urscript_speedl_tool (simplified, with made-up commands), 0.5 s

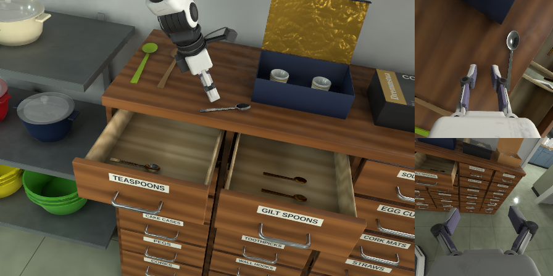R 430 398 86, 35 36 87, 92 -29 -25, 96. L 58 513 801, 41 91 11, 27 0 -96, 30. Camera 1403, 6 64 77, 100 -9 0

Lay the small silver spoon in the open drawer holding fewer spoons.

right: speedl(in_tool([0.000, 0.000, 0.000, 0.00, 0.00, 0.00]), a=5)
right: rq_move(0)
left: speedl(in_tool([0.046, 0.103, -0.009, 0.00, 0.00, 0.01]), a=5)
left: rq_move(175)
